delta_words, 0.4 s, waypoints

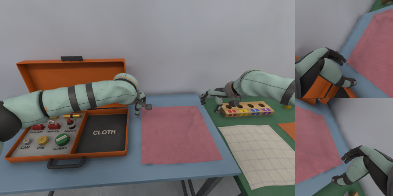R 275 413 439, 1 100 1, -56 0 83, 50, tips 13 8 104, 18 71 105, 4 71 105. L -27 411 414, 0 100 1, -27 1 -96, 50, tips 12 -7 104, 18 -71 105, 3 -70 105. Base. Camera 493, 1 64 77, 100 -1 0

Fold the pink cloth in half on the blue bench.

R right 22 up 21 near 68 cw 15 open 1t500499500i500500500m500500500 L left 16 up 20 near 67 tipnear 1 ccw 5t500500500i500500500m500499500 B500500500
